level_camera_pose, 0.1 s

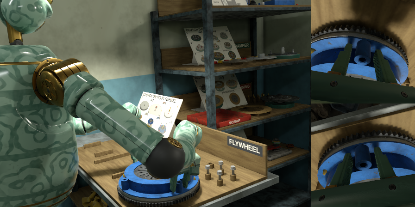R 45 488 1006, -16 95 28, -86 0 -51, 40. L -97 485 1248, 16 95 -26, 86 -1 51, 40. Base. Camera 577, -1 19 98, 100 7 0
R511622502484595528414500449040 L476621562516595474586499551040 B500500500

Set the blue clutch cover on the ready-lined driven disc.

R511622501484595528414500449046 L475622562516595474586499551042
